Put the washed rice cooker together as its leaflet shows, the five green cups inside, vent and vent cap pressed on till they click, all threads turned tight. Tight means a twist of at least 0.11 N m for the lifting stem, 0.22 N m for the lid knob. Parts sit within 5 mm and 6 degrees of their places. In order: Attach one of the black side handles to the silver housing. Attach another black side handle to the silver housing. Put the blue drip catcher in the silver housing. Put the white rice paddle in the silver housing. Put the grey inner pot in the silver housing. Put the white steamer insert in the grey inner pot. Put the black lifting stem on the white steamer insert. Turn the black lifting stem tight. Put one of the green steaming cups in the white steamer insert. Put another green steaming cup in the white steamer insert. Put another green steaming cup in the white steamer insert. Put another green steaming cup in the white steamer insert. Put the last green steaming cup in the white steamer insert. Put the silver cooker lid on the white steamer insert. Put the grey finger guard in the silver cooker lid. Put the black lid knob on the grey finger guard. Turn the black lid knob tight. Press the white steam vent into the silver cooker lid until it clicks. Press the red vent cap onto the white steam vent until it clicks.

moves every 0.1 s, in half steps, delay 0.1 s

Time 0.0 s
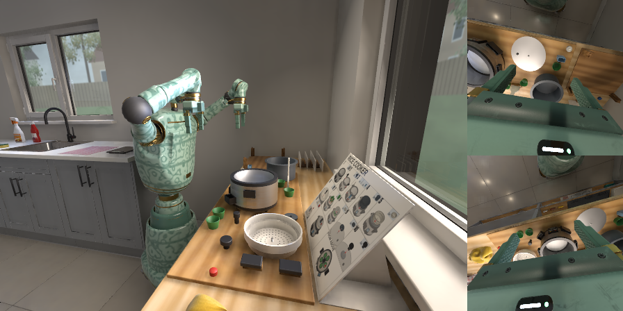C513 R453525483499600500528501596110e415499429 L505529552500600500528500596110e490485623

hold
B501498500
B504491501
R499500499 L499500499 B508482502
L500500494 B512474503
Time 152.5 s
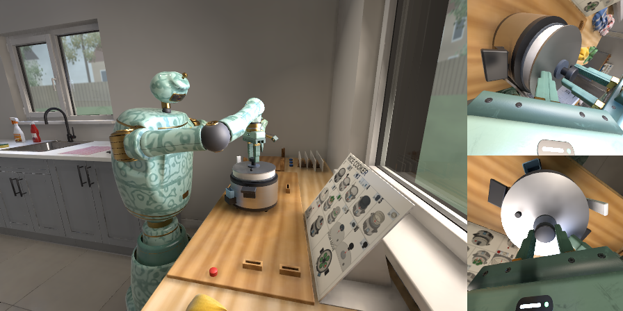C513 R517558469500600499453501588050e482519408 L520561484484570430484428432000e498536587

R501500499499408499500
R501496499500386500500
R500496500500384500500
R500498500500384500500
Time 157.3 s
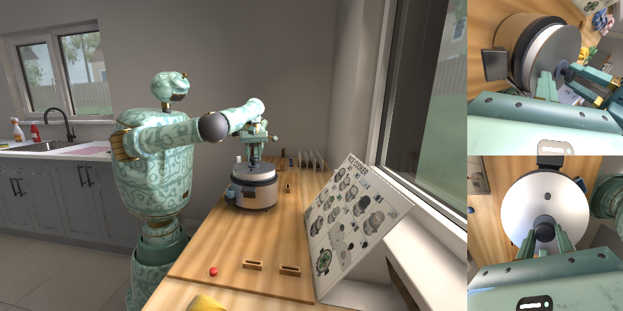C513 R517558469500600499401500514038e481514407 L520561484484570430484428432000e498536587

R501506499500620500500
R501506499499620499500
R501506499499612499500e504532504
R503504500501574499500
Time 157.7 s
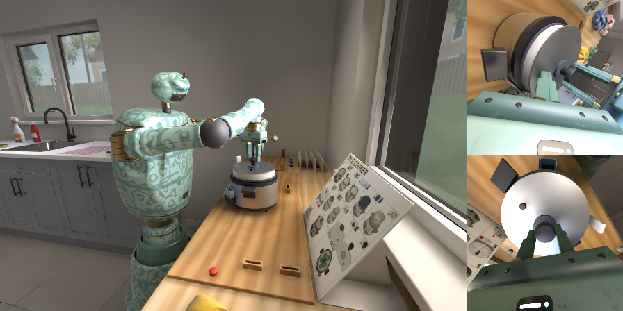C513 R516558469500600498436501577039e482517408 L520561484484570430484428432000e498536587

R506504500501532499500
R504504498500512500500
hold
R504504498500506500512
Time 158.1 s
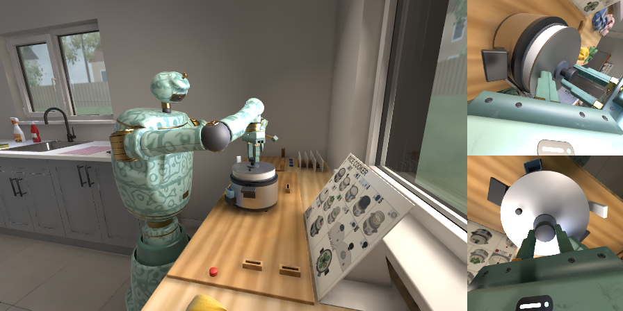C513 R516558469500600499453501588038e482519408 L520561484484570430483428432000e498536587

hold
hold
hold
hold
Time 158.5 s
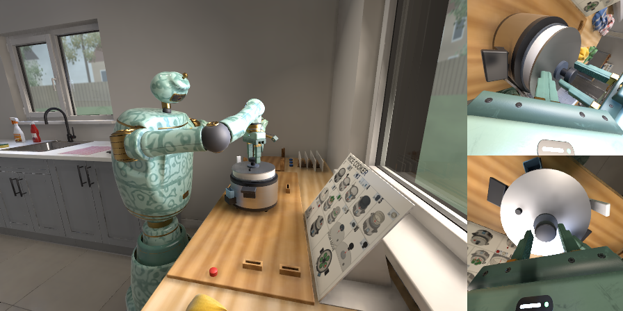C513 R517559469500600499455501589050e482520408 L520561484484570430484428432000e498536587

hold
R499470499 L499504499
R495444490500498500500 L499494504
R484450458500488500500 L503474524
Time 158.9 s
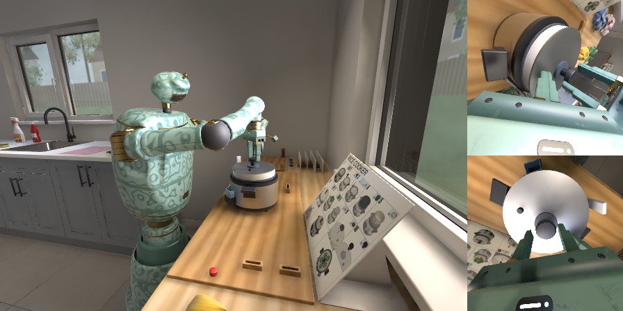C513 R517553468500600499454501589050e482516408 L520561484483570431484429432000e498536587

R471478422500478500486 L505456554504498498500
R464510400500470500500 L500464586513488498500
R461534391500466500500 L493488612522478496518
R458548392499466501500 L486518625528472496500
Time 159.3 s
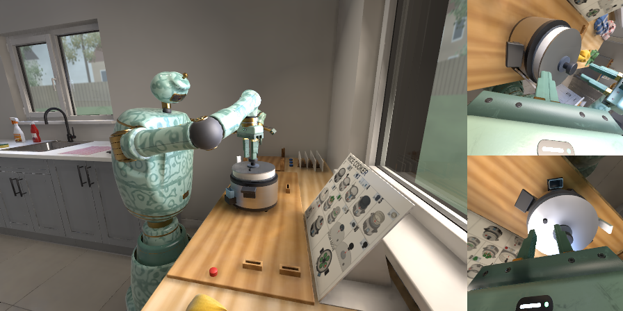C513 R511552452501600499440501580036e477515394 L521555498489574434487433427000e493532594

R458552392499464501500 L485542627531470498500
R459554390499464501500 L484556628531470501500
R459554390499464501500 L482558627533470503500
R459554390499464501500 L481558628534470504500
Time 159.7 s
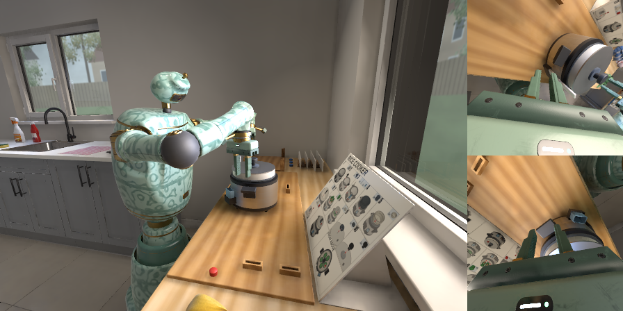C513 R501564426501600500419501559036e460523368 L518565528504588453507453412018e471528611

R461554391499466501500 L481558628533470505500
R461554391499466501500 L479558627531470507500
R459552393499466501500 L478556629533470508500
R459552393499466501500 L478556629532470510500
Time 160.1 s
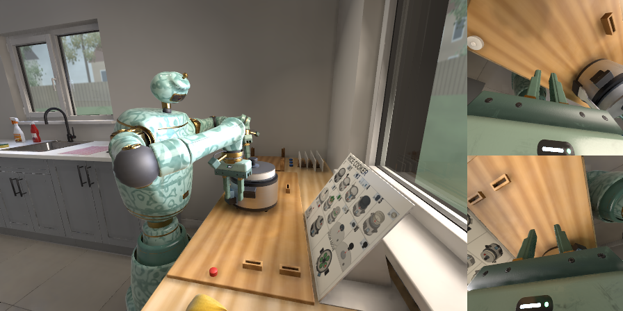C513 R494574405500600500408500539036e445526357 L514576552507596473526472408018e459526617

R461552391499466501500 L478556629530470511500e447496514
R461552391497466500500 L478556623529470513500
R461552394499466499500 L480556609525474512500
R464554400500468500500 L485552570516484509500
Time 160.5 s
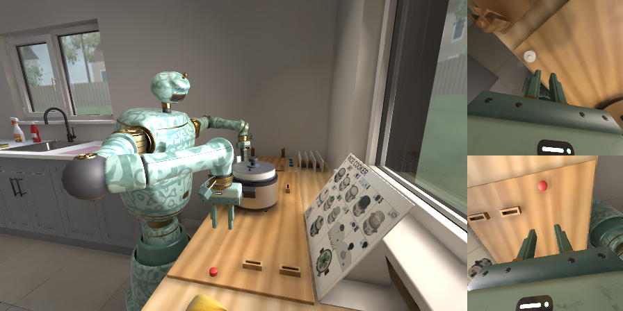C513 R485586382499600500401500514036e424529348 L510588578503600494547493412018e447525619

R469556412499472501500 L492544530
R482552446497482500500 L499528507504498501500
R492544479 L500514503
R497526497
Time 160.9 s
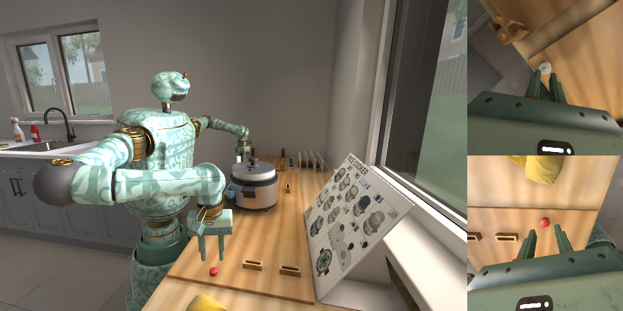C513 R479598367499600500400499497036e412531347 L509596585500600500551500414018e446524620

R499508501500500500500
hold
hold
L500506500
L500514500
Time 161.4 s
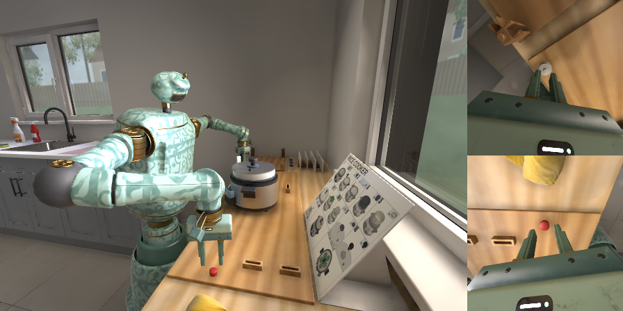C513 R479599367499600500400499497036e412532347 L509596585500600500551500414018e446524620

L499524499
L499532499
L500528500
L500518500
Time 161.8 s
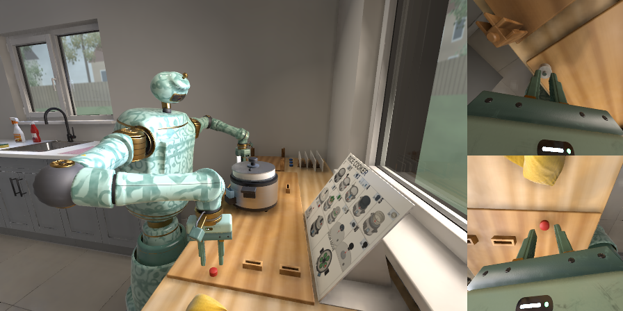C513 R479599367499600500400499497036e412532347 L509601584500600500551500414018e448525619

R500500500
hold
hold
L497504500500500500482
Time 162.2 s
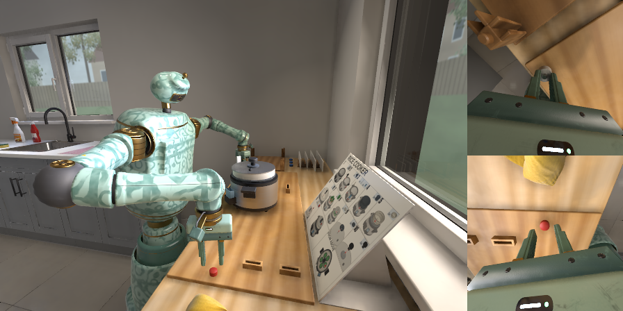C513 R479599367499600500400499497036e412532347 L509603584500600500551500414018e448525619

hold
hold
hold
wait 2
L500476473499508501500
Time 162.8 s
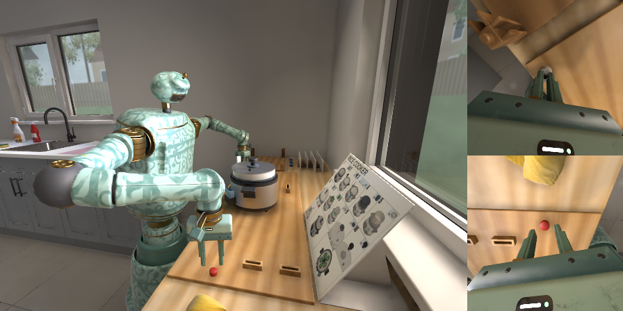C513 R479599367499600500400499497036e412532347 L509603585501600500551500414008e448525619

L500446443500520500500
L502434415500530500500
L502438397500538500500
L503442387500542500500
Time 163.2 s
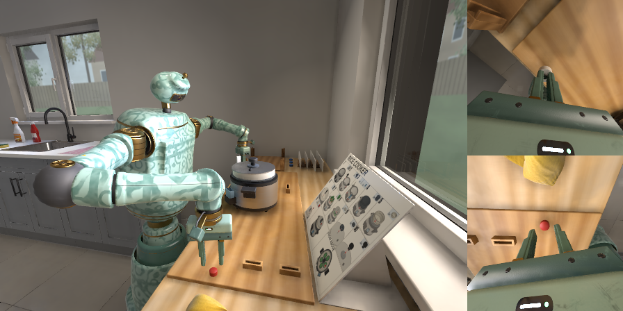C513 R479599367499600500400499497036e412532347 L509593571501600500537500407008e452526619

L503442384499542501500
L503442384499542501500e602510453
L503442384500542500500e606498442
L503440384500542500500
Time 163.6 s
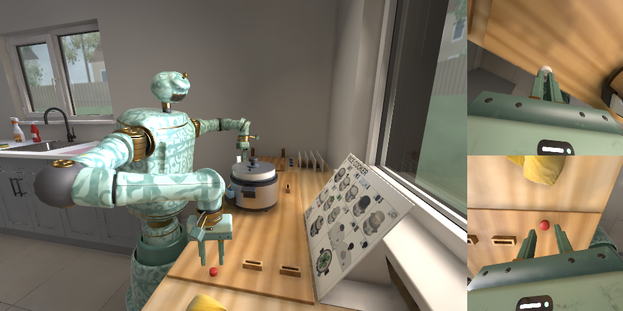C513 R479599367499600500400499497036e412532347 L510580546501600500506500400008e471529612

L501442385500542500500
L501442385499542501500
L501442385499540501500
L503442384499540499500
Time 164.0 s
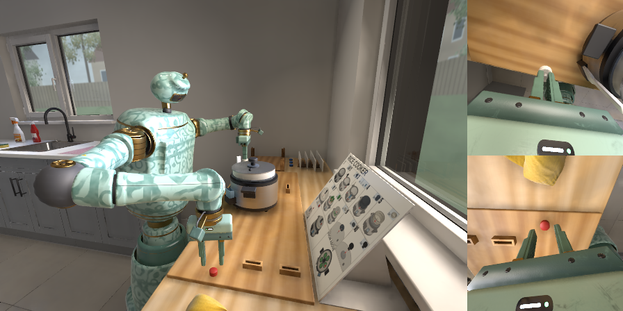C513 R479599367499600500400499497036e412532347 L510567521500600500475500403008e493526595

L504442385499542499500
L503442387497542500500
L501442385497542500500
L503440387499542499500
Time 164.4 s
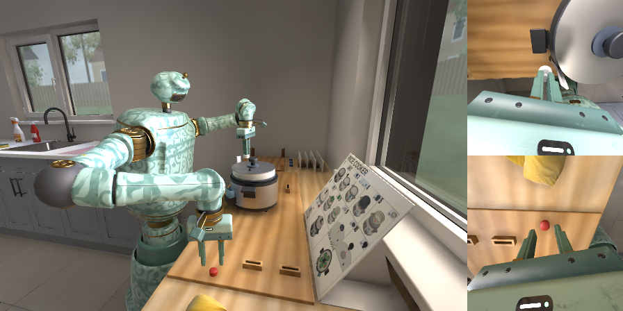C513 R479599367499600500400499497036e412532347 L510553493500600500443500418008e509515565

L501442385499542499500
L503452384497540500500
L504464385497540500500
L504490388499538499500
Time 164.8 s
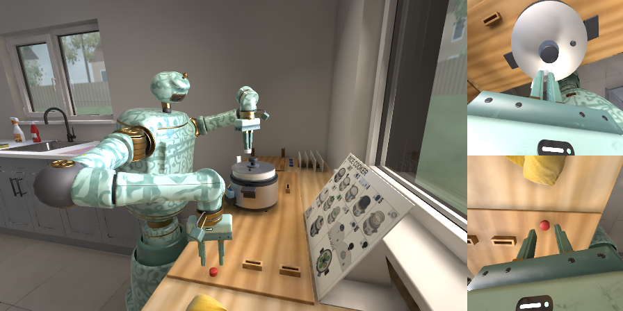C513 R479599367499600500400499497036e412532347 L510543468499600501421500439008e511509538

L504514398497534497500
L504532436496522499500
L503536476
L501526499
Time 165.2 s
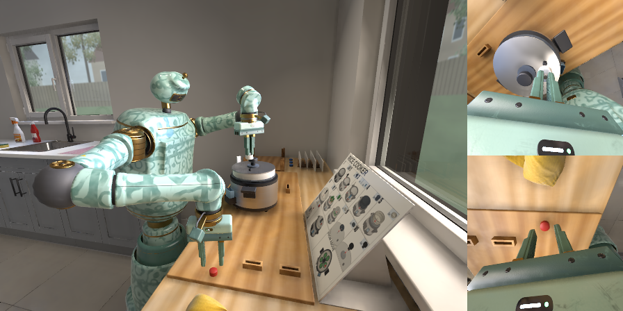C513 R479600367499600500400499497036e412532347 L511548453500600500412500453008e510515524

L501512501500500500500
L500504500
hold
hold
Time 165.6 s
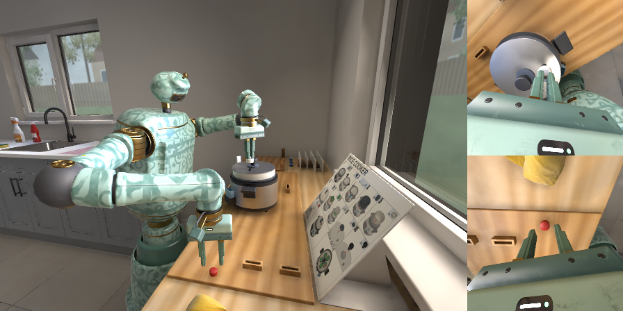C513 R479599367499600500400499497036e412532347 L511550453500600500412500453008e510516524

L500500503
hold
hold
hold
L499516501
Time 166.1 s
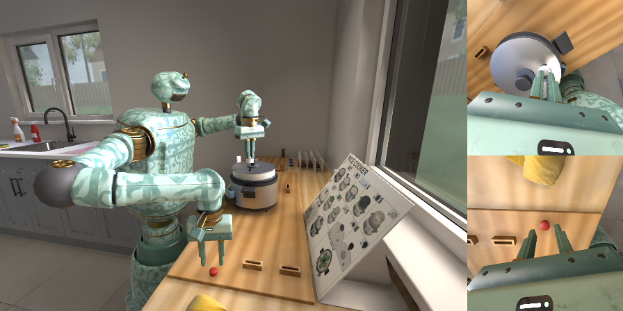C513 R479599367499600500400499497036e412532347 L511550454500600500412500453008e510516524

L500534503
L501532501
L500518500499500499500e503524500
L497510500
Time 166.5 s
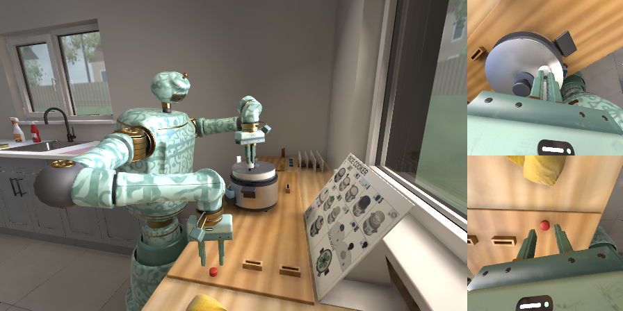C513 R479600367499600500400499497036e412532347 L511556454500600500412500453008e511520525

L497510503
L500508503
L500508500
hold
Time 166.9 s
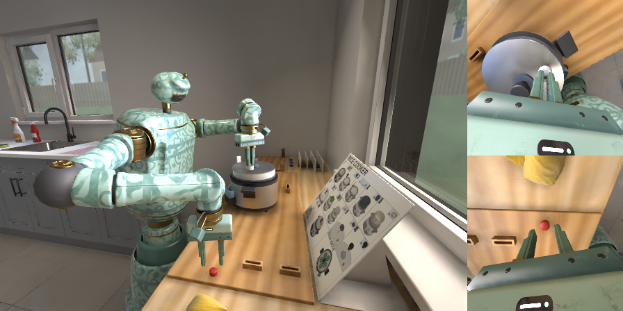C513 R479599367499600500400499497036e412532347 L511558454501600499412500453008e511523525

hold
hold
L499500501
L499502501
L499506501
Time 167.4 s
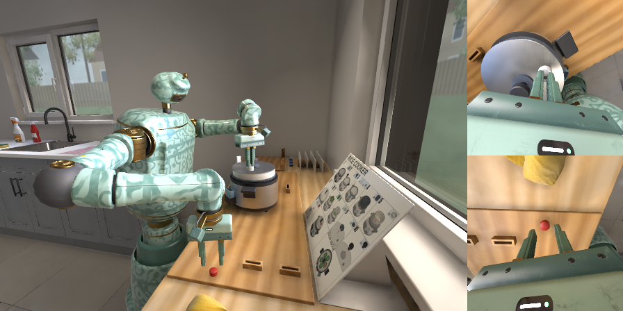C513 R479599367499600500400499497036e412532347 L511559454501600499412500453008e511524525

L500510500
L500512500
L500516500
L500518500
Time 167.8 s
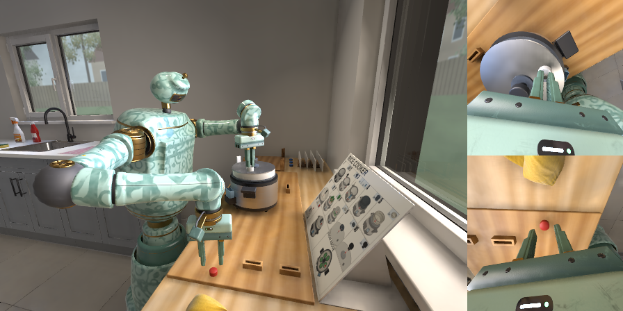C513 R479599367499600500400499497036e412532347 L511559454501600499412500453008e511525525

L500518500
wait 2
L500516500
L499512501
L499506501
L499498501
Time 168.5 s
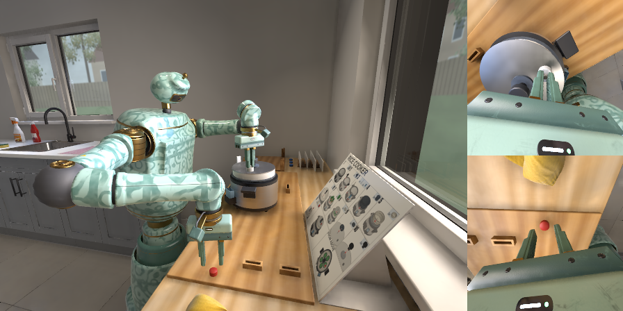C513 R479600367499600500400499497036e412532347 L511559454501600499412500453008e511525525

L499494501
L499492501
hold
hold
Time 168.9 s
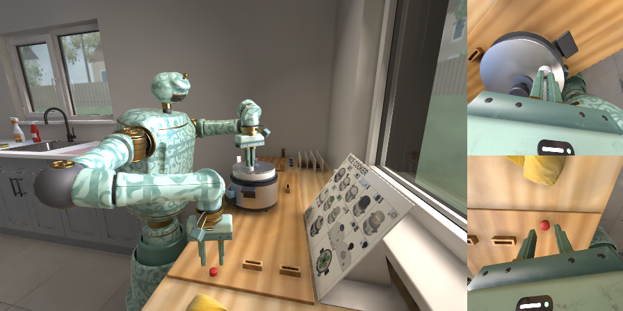C513 R479599367499600500400499497036e412532347 L511558454500600499412500453008e511524525

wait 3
L500494500
L500490500
L499484501
L499482501
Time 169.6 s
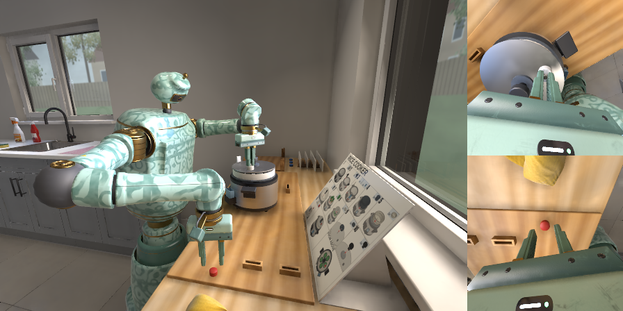C513 R479599367499600500400499497036e412532347 L511557454500600499412500453008e511523525

L499486501
L500488500
hold
L499494501503500500500
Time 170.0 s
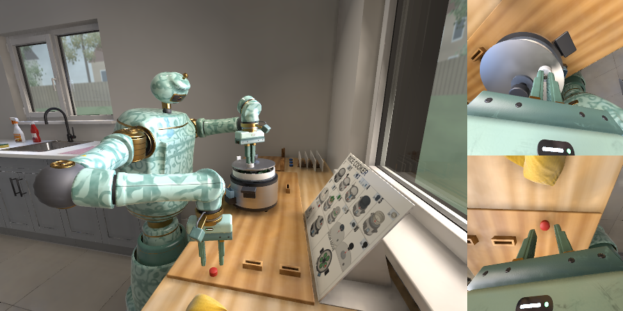C513 R479599367499600500400499497036e412532347 L511555454500600499412500453008e511521525

hold
L497498500501500499500
hold
hold
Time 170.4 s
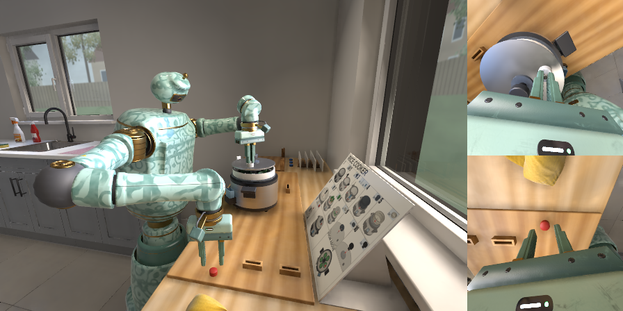C513 R479599367499600500400499497036e412532347 L511555454501600499412500453008e511520525

hold
L499504501
L499510501503500500500
L499514501
L497514500
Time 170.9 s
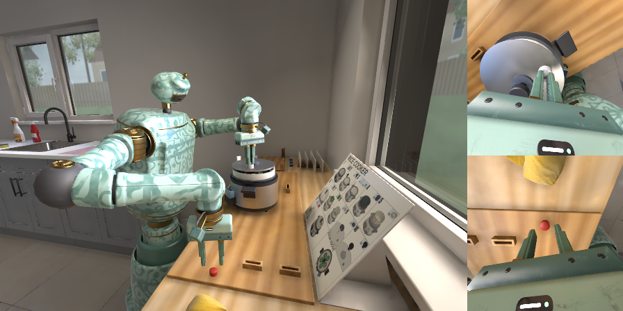C513 R479599367499600500400499497036e412532347 L511556454501600500412500453008e511521525

hold
L499500501
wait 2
L499500501
L500502500
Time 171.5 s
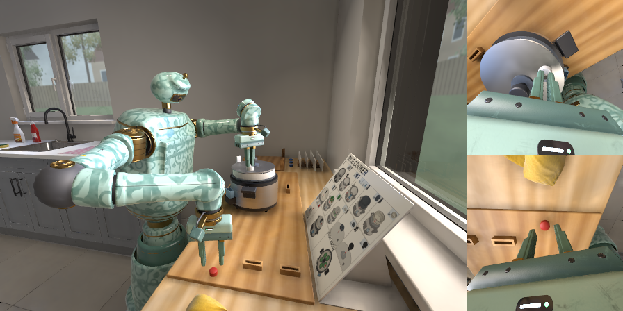C513 R479599367499600500400499497036e412532347 L511558454501600500412501453008e511523524

L500506500
L499510501
L499512501
L499518501
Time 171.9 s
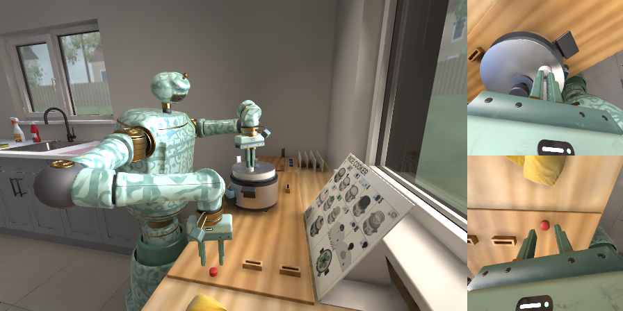C513 R479599367499600500400499497036e412532347 L511559454501600500412501453008e511524524

L499520501
L499522501
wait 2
L499520501
L499518501
L499512501
L499506501
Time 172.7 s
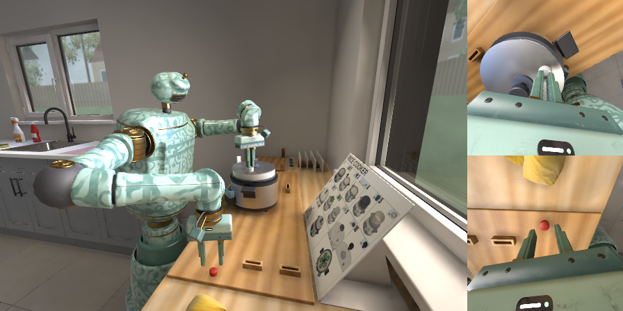C513 R479600367499600500400499497036e412532347 L511559454501600500412501453008e511524524

L499500501
L499494501
L499492501
L499492501
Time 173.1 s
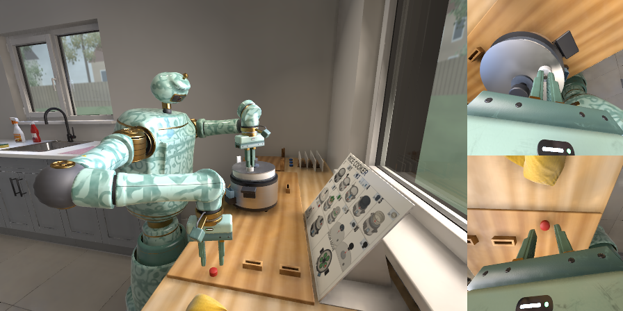C513 R479600367499600500400499497036e412532347 L511559454501600500412501453008e511523524

L499494501
hold
L499496501
hold
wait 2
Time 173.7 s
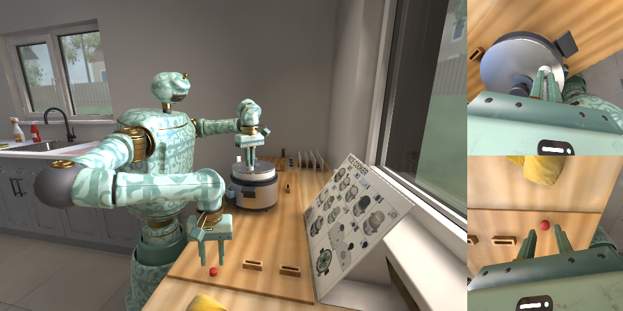C513 R479599367499600500400499497036e412532347 L511558454501600500412501453008e511523525

L500498500
L503500500500498500500
L503502500500494500500
L506502500501492499500
hold
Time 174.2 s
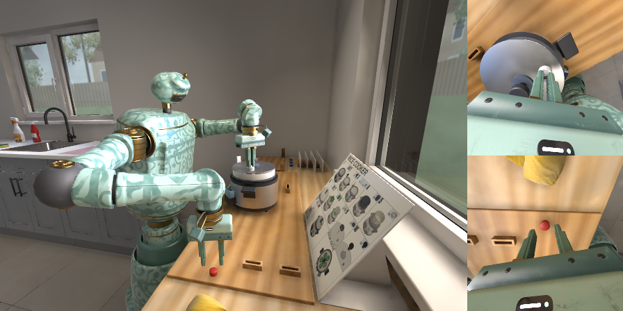C513 R479599367499600500400499497036e412532347 L512559454500600500413500451008e511523525

L503502500500498500512
hold
hold
hold
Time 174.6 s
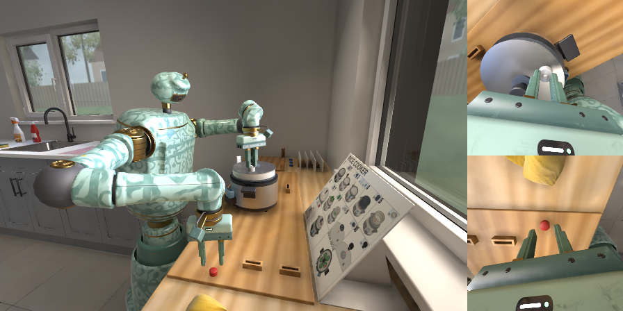C513 R479599367499600500400499497036e412532347 L512559454500600500414500449020e511523524

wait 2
R500504500
R500514500
R501526501
R501532501
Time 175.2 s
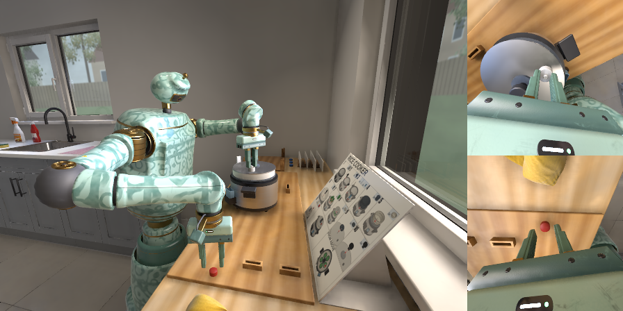C513 R479602367499600500400499497036e412532347 L512559454501600500414500449020e511523524

R500526500
R500518500
R499508501
hold
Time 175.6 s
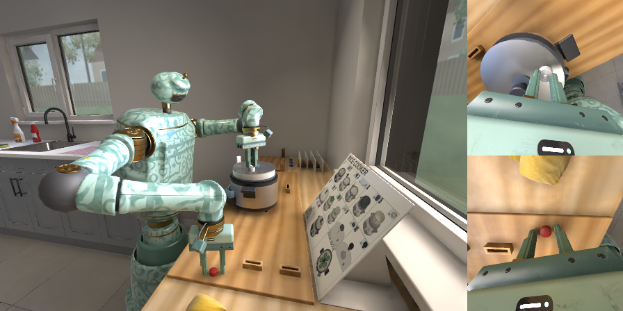C513 R480607367499600500400499497036e413534347 L512559454501600500414500449020e511523524

hold
R500500500500500497472
hold
R500498500500500500500
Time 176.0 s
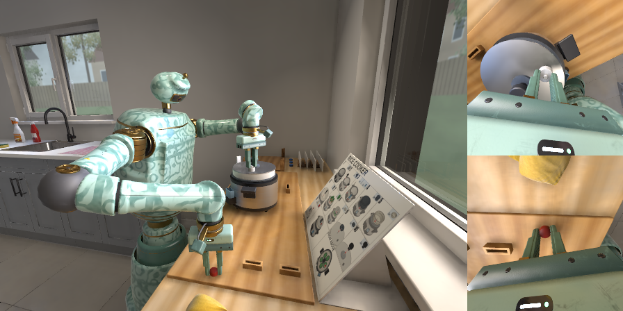C513 R480607367500600500400500497021e413534347 L512559454501600500414500449020e511523524

hold
hold
hold
R505468521500494500500 L500468503500498500500
R515438543500486500500 L502440513500492500500
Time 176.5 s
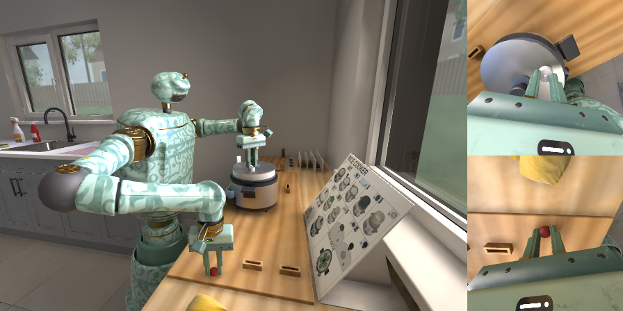C513 R480607367500600500400500497021e413534347 L512559454500600500414500449020e511523524

R523428570500476500500 L514438547499470499500
R530432589499470501500e564482510 L525460582500446500500e505460580
R537432599499468501500e580478516 L536488606499430501500
R537432599500468500500 L540510614499424501500
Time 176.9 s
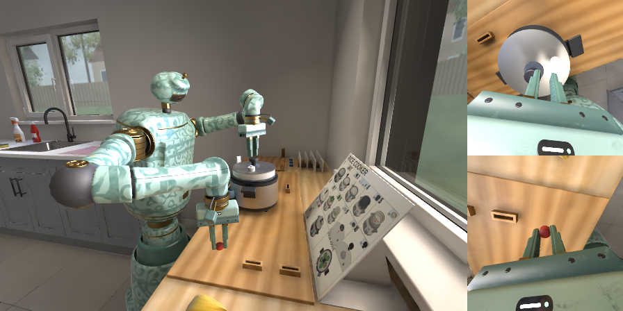C513 R485593380500600499402500481021e421531348 L515548463501600500427501432020e511513533

R534434596501468501500 L540520617501424501500
R533434595501468501500 L538520616501424501500
R534434596500468500500 L537520617501422501500
R534432596500468500500 L538520618501424501500
